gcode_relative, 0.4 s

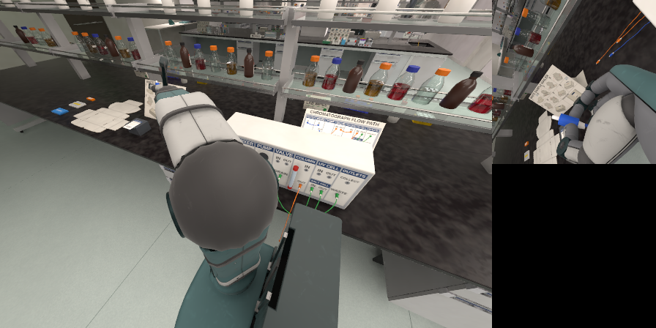R 502 -315 1332, 99 -11 6, -6 -82 -56, 1, tips 17 35 106, 20 57 108, 7 45 63. Base. Head -66 46. Camera -28 99 1559, 29 -64 -72, -91 -41 0

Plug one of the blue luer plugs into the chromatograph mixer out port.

G91 G1 X0.0 Y0.0 Z0.0 A0.0 B0.0 C0.0 S0.3
M100 (base) -67.3 0.1 -0.2
